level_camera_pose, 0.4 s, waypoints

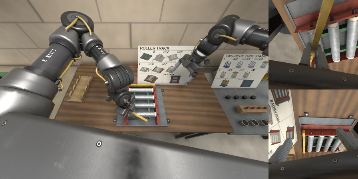R 285 460 398, -33 94 -10, 30 0 -95, 110. L -23 532 192, 18 98 1, 49 -10 87, 12. Base. Head 10 57. Camera 663, 0 84 54, 100 0 0
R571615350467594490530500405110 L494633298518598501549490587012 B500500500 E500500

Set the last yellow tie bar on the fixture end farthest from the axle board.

L510636291525596511510486599000
